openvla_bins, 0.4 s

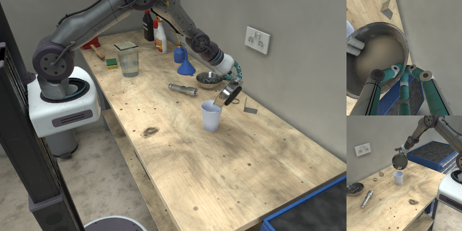R 237 -132 940, 70 45 55, 69 -22 -69, 0, tips 0 -9 123, 2 1 121, -5 3 121. Camera 711, -3 -81 -58

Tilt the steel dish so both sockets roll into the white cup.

124 117 142 108 119 87 71 128 128 128 128 128 128 128 128 128
